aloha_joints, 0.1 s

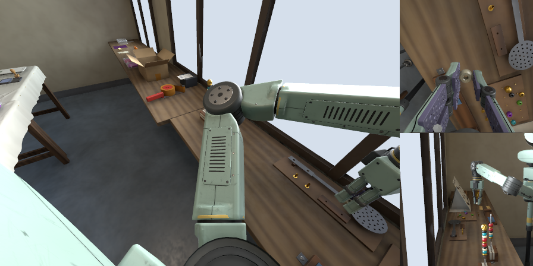R joints -30 106 67 119 65 101 47, 542 -211 974, 0 -1 -100, 62 -78 1, 19. Torso joints 601. Base. Camera 228 41 1336, 64 36 -68, 49 -87 0
[-0.521, 1.851, 1.164, 2.071, 1.127, 1.765, 0.817, 0.16, 0.601, 0.000, 0.000, 0.000]

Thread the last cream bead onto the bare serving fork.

[-0.680, 1.857, 1.132, 2.049, 1.102, 1.804, 1.042, 0.08, 0.601, 0.000, 0.000, 0.000]
